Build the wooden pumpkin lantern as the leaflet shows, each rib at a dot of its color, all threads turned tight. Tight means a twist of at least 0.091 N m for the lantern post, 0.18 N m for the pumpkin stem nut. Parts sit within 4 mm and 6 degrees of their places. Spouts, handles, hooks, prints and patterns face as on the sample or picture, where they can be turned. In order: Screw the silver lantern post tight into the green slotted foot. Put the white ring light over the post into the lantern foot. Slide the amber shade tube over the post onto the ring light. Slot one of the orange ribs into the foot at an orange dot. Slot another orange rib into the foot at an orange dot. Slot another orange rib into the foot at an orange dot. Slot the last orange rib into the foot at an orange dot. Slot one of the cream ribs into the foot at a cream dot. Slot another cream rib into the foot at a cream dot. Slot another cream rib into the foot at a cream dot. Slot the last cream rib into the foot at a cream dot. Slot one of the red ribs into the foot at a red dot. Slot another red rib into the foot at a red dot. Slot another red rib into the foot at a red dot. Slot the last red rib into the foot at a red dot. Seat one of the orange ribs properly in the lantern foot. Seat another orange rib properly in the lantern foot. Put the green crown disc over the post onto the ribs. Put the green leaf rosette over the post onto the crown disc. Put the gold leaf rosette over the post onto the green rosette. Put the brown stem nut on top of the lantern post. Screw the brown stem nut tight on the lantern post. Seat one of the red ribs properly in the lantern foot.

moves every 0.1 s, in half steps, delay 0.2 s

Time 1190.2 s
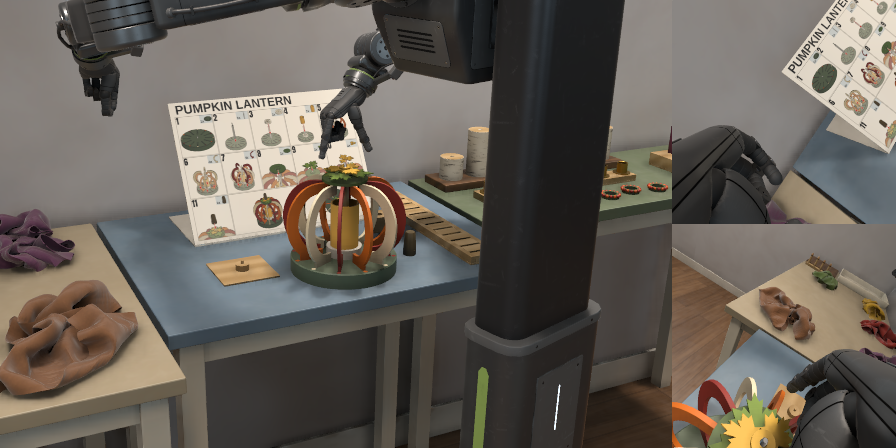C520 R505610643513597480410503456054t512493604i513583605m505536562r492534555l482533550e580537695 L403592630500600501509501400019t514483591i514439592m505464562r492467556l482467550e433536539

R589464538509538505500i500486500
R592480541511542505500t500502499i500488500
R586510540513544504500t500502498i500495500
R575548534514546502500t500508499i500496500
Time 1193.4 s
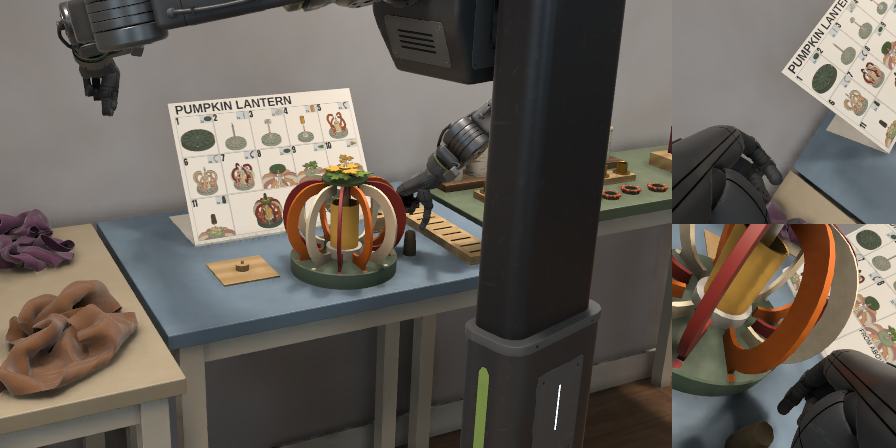C520 R539653661500600500407500535020t513517604i513562605m505536562r492534555l482533550e617564677 L403591630500600501509501400019t514483591i514439592m505464562r492467556l482467550e433536539

R502518499
hold
hold
Rt500502500i500498500
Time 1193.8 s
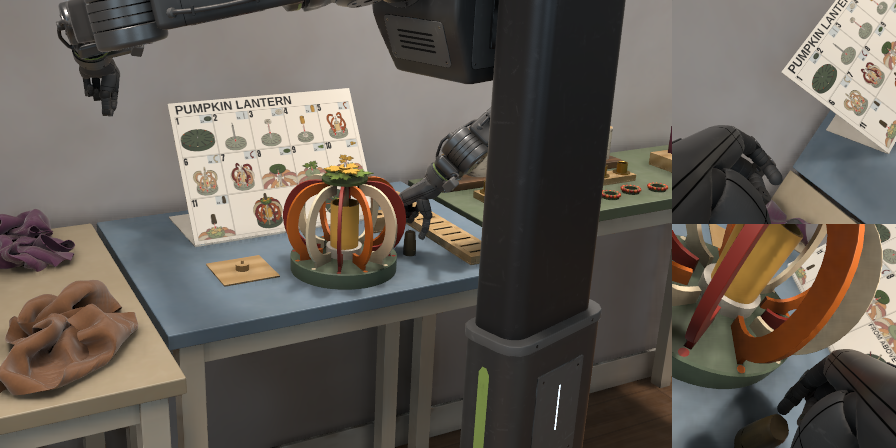C520 R539658661500600500406500535020t513517604i513562605m505536562r492534555l482533550e615566676 L403592630500600501509501400019t514483591i514439592m505464562r492467556l482467550e433536539

Rt500505500i500496500
Ri500496500
Rt500504500i500496500
Rt500504500i500496500
Rt500504500i500496500
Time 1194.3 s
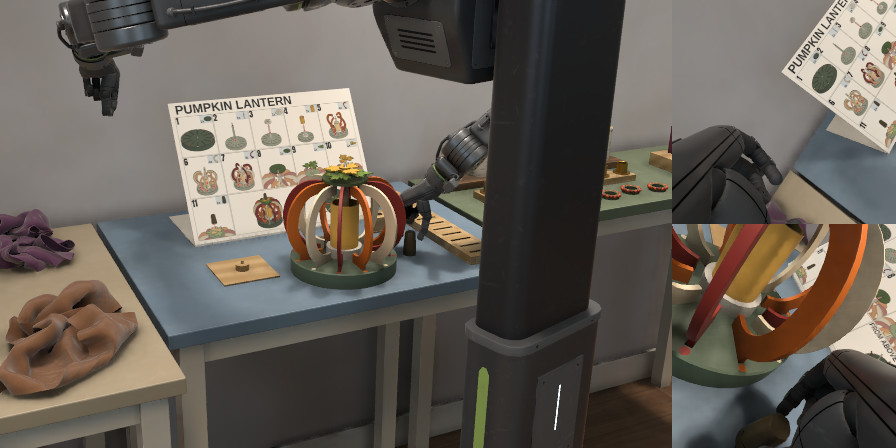C520 R539658661500600500406500535015t513520604i513559605m505536562r492534555l482533550e615567676 L403592630500600501509501400019t514483591i514439592m505464562r492467556l482467550e433536539

Rt500504500i500496500
Rt500499500i500499500
Rt500504499i501495499m500500499l500500499
Rt500507498i501493498m500500497r500500498l500500498
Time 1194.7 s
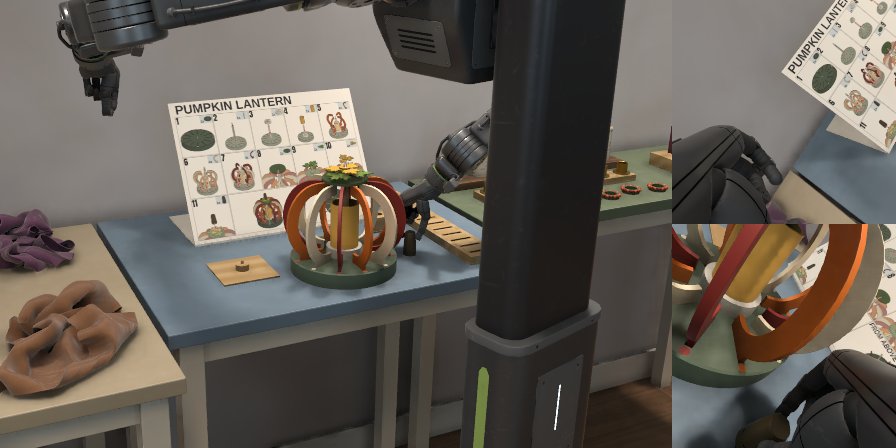C520 R539658661500600500406500535010t513524605i513555606m505536562r492534555l482533550e615567676 L403592630500600501509501400019t514483591i514439592m505464562r492467556l482467550e433536539

Rl501500498
R502492499t500508498i500493498m500500497r500500497l501500498
R502482499i501493498m500500497l501500498
R502468501r500500498l500500498
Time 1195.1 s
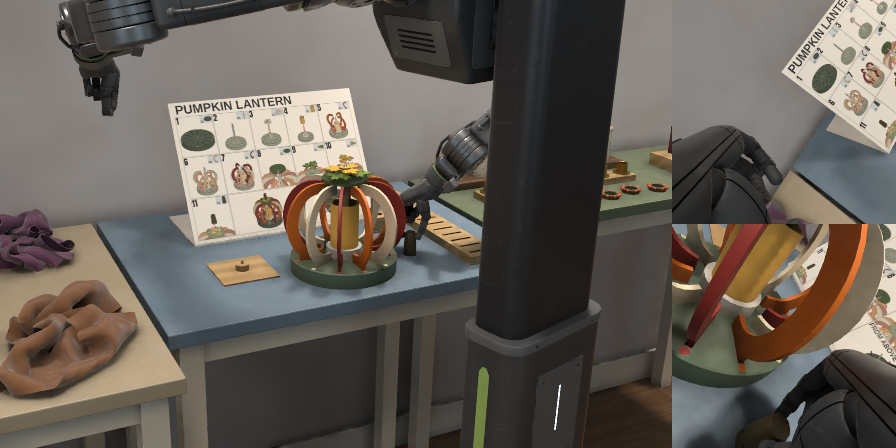C520 R539658661500600500406500535009t513524604i513554605m505536560r492534553l482533548e615567676 L403592630500600501509501400019t514483591i514439592m505464562r492467556l482467550e433536539

R501460498m500500497r500500498l500500498
R502466499
R502480499m500500498r500500498l500500498
hold
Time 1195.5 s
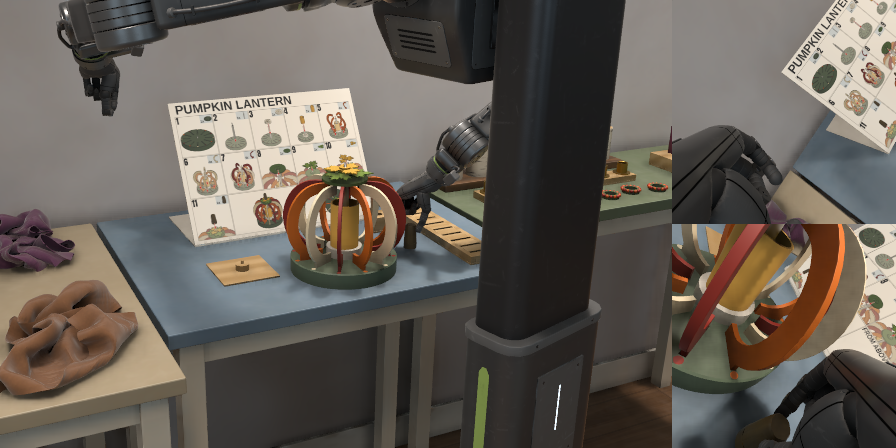C520 R539654661500600500406500535009t513524604i513554605m506536556r492534551l482533546e616565677 L403592630500600501509501400019t514483591i514439592m505464562r492467556l482467550e433536539

hold
Rt501507498m500501499r499501499l500501499
hold
hold
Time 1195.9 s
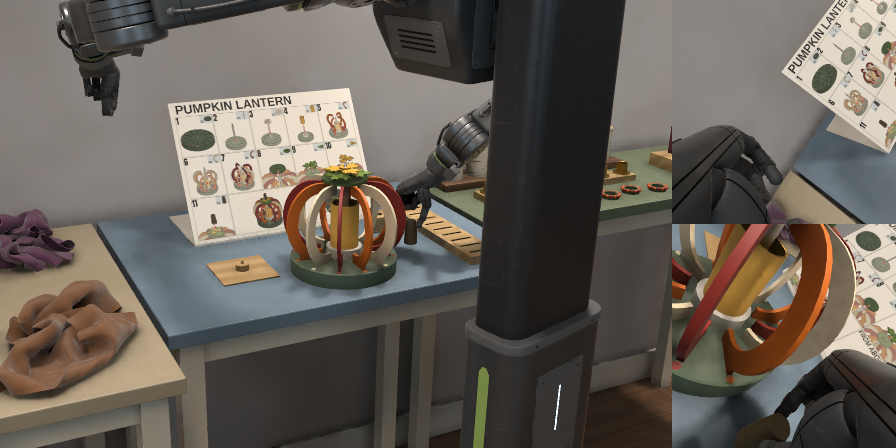C520 R539652661500600500406500535009t513524604i513554605m506536555r492534549l482533544e617563677 L403592630500600501509501400019t514483591i514439592m505464562r492467556l482467550e433536539

R502484499500492500500 L519514493502508499500t499505500i499495500
R502466499500482500500 L537532488504516499500t499510502i499489502
R501444498500470500500 L559558482507526498500t499515508i499484509
R501430498500462500500 L578576477509532496500t500515512i500483513
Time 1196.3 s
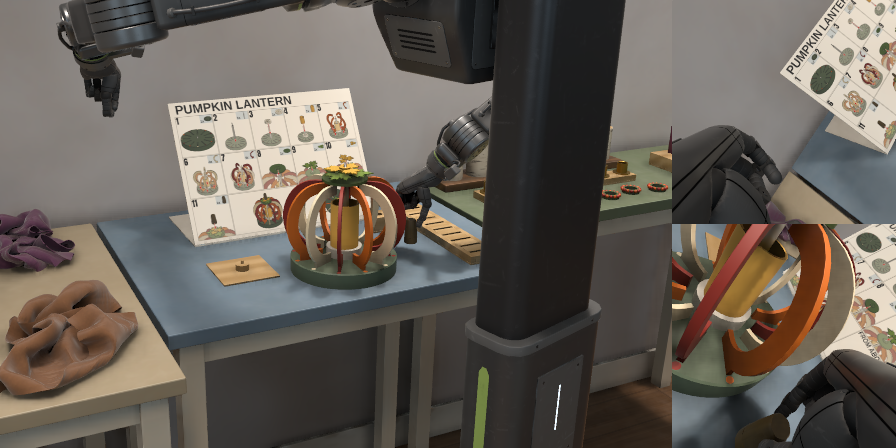C520 R539652661500600500406500535009t513524604i513554605m506537554r491535549l482534544e617563677 L403592630500600501508501400020t514484591i514438592m505464562r492467556l482467550e433536539

R501420498500456500500 L589588472509538496500t501514511i500486509
R502414499500452500500e503420538 L596594470510540495500t501510506
R502412499500452500500e502414538 L598596470510542495500t499505502
R502412499500452500500 L598596470510542495500t499502500
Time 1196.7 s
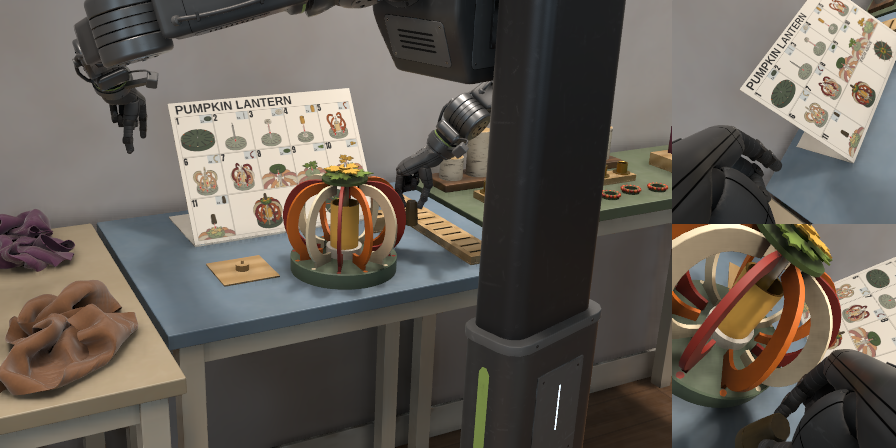C520 R539640661500600500401500514009t513524604i513554605m506537554r491535549l482534544e619555682 L415604626503600505489505401052t514504604i512415605m505464562r492467556l482467550e434540535

R499414498498452499500 L598596470512542495500
R492416493498450499500 L600596471512544495500
R481422488498450499500 L599596468512544495500
R470430483500450500500e448428535 L598598470512544495500
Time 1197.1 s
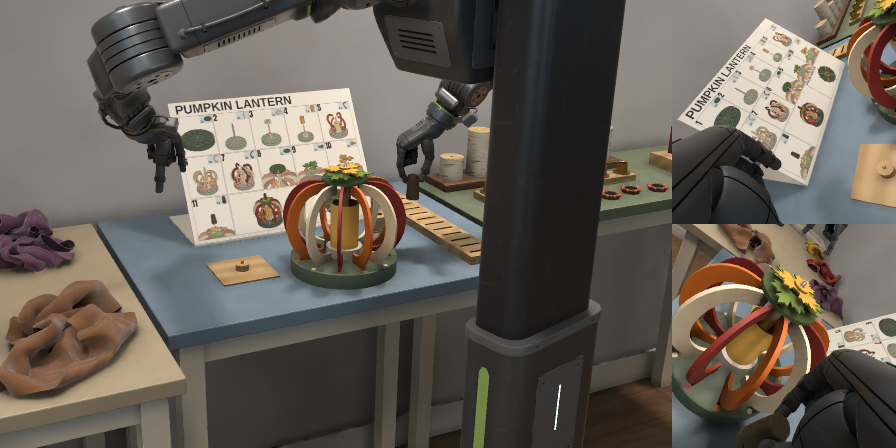C520 R539627661500600501401500488009t513524604i513554605m506537554r491535549l482534544e619542687 L431619622507599510468511406056t513507604i512414605m505464562r492467556l482467550e437547533

R459440478500450500500e432442532 L598598470512542495500
R448446470500450500500e425454530 L598598470512542495500
R441452466500452500500e413464527 L598598470509542496500
R436454463500452500500e406470523 L598596470509542496500
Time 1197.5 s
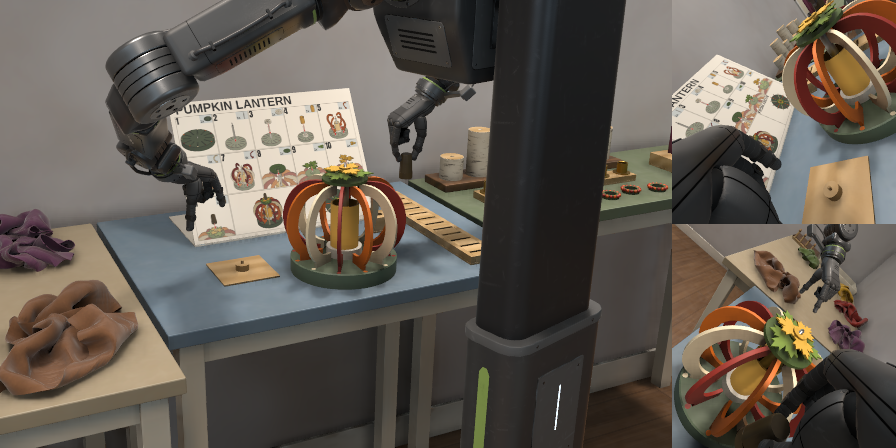C520 R534616659500600501408500462009t513524604i513554605m506537554r491535549l482534544e613531692 L446635618512598514447518417056t513507604i512414605m505464562r492467556l482467550e441556533

R434456460500450500500e411480518 L595590473509540496500
R433454460498450499500e409488511 L587580479509536496500
R433456458498450499500e406486508 L576556495507526498500
R433456458498450499500e407488504 L562532510504516499500
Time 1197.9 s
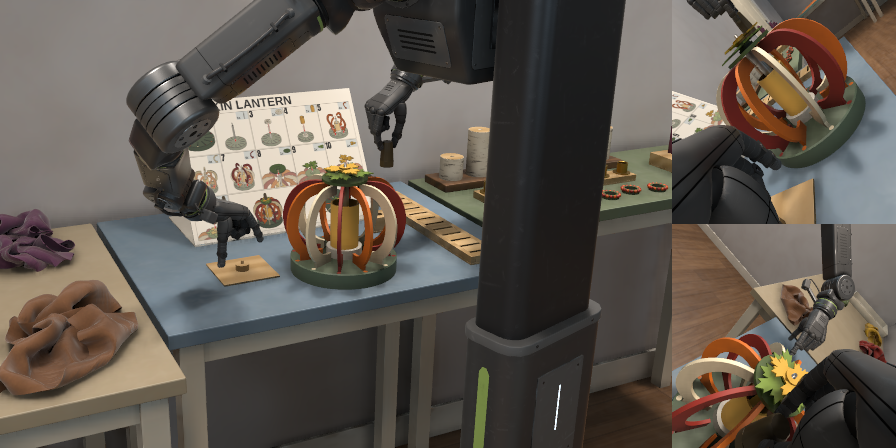C520 R524609654500600501421501439009t513524604i513554605m506537554r491535549l482534544e599526696 L461650614518597516431524432056t513507604i512414605m505464562r492467556l482467550e447567536

R433458458500450500500 L542514512
R433460460500452500500
R436470461499452502500
R442482464498454501500
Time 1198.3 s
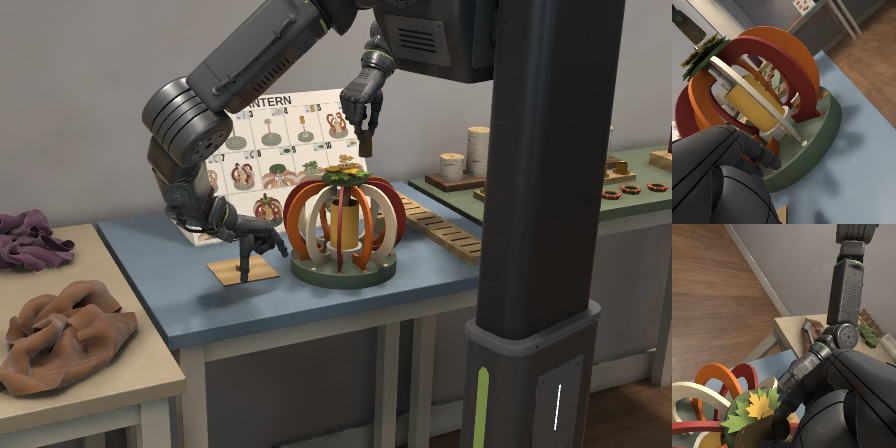C520 R513603648501600501440501420009t513524604i513554605m506537554r491535549l482534544e585524697 L470656615520597516425526439056t513507604i512414605m505464562r492467556l482467550e451572539

R453494470498462501500
R463500477499470502500 L502498501
R480502484
hold
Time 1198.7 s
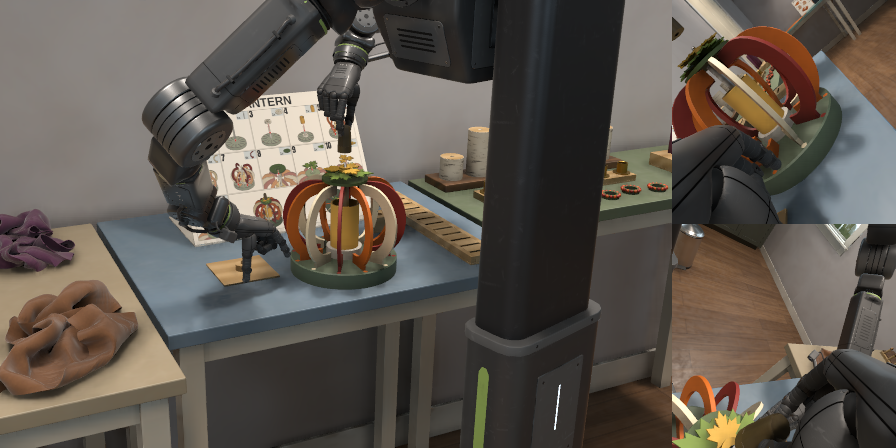C520 R505600643501600500458501409009t513524604i513554605m506537554r491535549l482534544e573526695 L471656615520597516425526439056t513507604i512414605m505464562r492467556l482467550e451572540

hold
R502500499500498500500
hold
hold
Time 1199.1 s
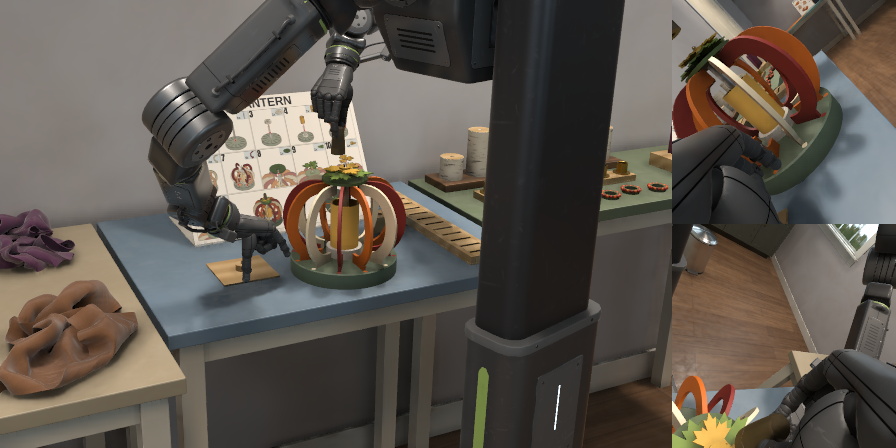C520 R502600641500600500466500406009t513524604i513554605m506537554r491535549l482534544e569528694 L471656615520597516425526439056t513507604i512414605m505464562r492467556l482467550e451572540

R502498499
hold
R502498499
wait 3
R504500499
hold
hold
R513508504
R522518509498500499500
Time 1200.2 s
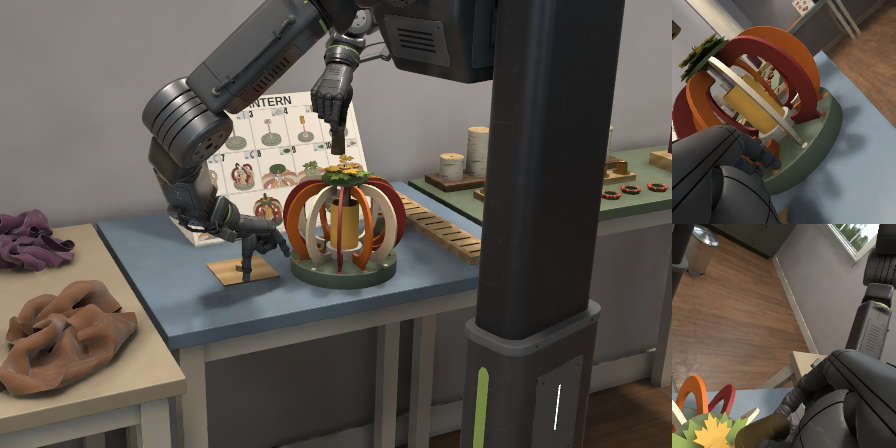C520 R502601641500600500466500406009t513524604i513554605m506537554r491535549l482534544e568528694 L470656615520597516425526439056t513507604i512414605m505464562r492467556l482467550e451572540

R524526511
R520526510t502507498r500501499e514514502
R513518506e506504502
hold
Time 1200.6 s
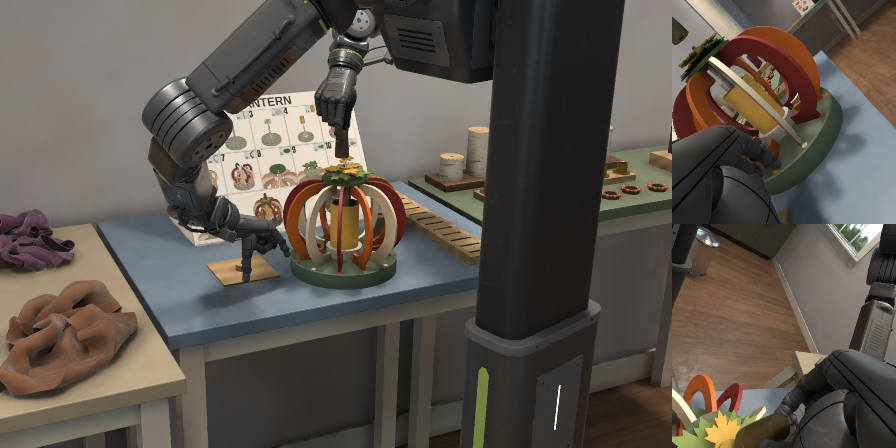C520 R504602642500600500466500406009t513524604i513554605m506537554r491535549l482534544e571530694 L470656615520597516425526439056t513507604i512414605m505464562r492467556l482467550e451572540

hold
hold
hold
R502500499
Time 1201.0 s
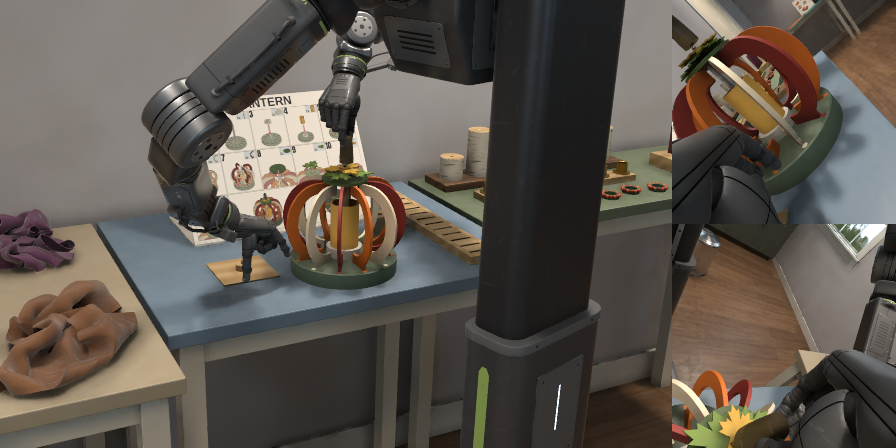C520 R505605643500600499466500406009t515524604i513554605m506537554r491535548l482534544e571530695 L471656615520597516425526439056t513507604i512414605m505464562r492467556l482467550e450573540

R502504499t499507499
R501508498
R501510498
R501510498
R502508499
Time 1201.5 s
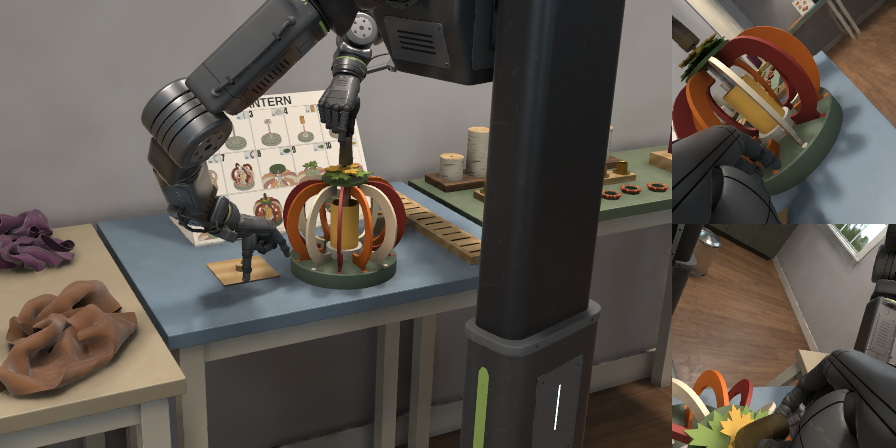C520 R505606643500600499466500406009t514524604i513554605m506537554r491535548l482534544e571530695 L471656615520597516425526439056t513507604i512414605m505464562r492467556l482467550e450573540

R502498499
hold
hold
hold
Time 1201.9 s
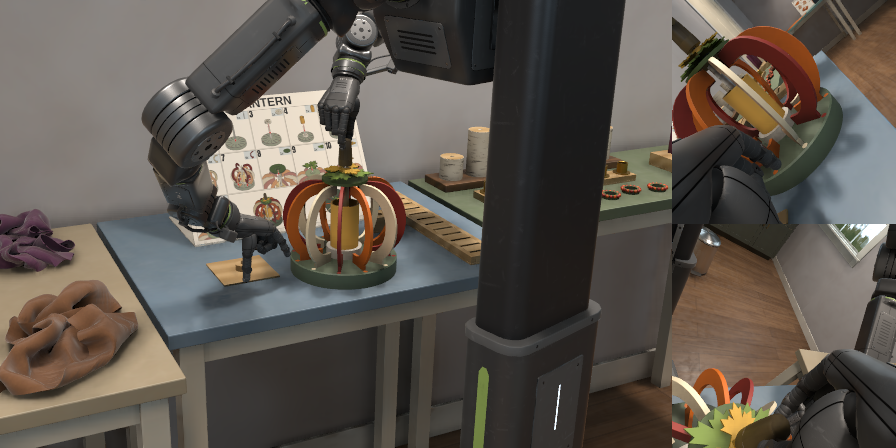C520 R505607643500600500466500406009t513524605i513553605m506537554r491535548l482534544e571531694 L471656615520597516425526439056t513507604i512414605m505464562r492467556l482467550e450573540

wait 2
L518508511
L531516522
L544524529
L544526529
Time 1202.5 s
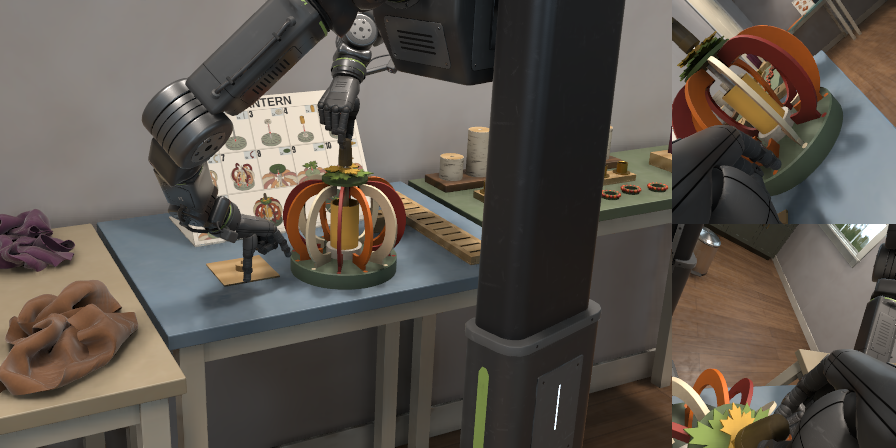C520 R505606643500600500466500406009t513524605i513553605m506537554r491535548l482534544e571531694 L472656616520597516425526439056t513507604i512414605m505464562r492467556l482467550e451573540

L535524523
L521524514
L511522505
L504522501
